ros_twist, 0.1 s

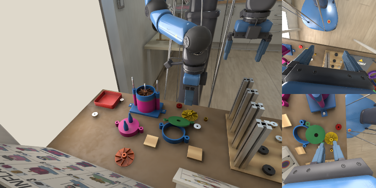R 369 11 96, 0 1 -100, -100 1 0, 28. L 212 171 213, 0 0 -100, 0 100 0, 94. Base. Camera 830 22 462, -73 -33 -60, -36 93 -8

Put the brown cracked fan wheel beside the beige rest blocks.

right_twist: {linear: {x: -0.002, y: -0.224, z: 0.067}, angular: {x: 0.00, y: 0.00, z: 0.00}}
right_gripper: {position: 0.025}
left_twist: {linear: {x: 0.000, y: 0.000, z: 0.000}, angular: {x: 0.00, y: 0.00, z: 0.00}}
left_gripper: {position: 0.094}
cmd_vel: {linear: {x: 0.000, y: 0.000}, angular: {z: 0.00}}
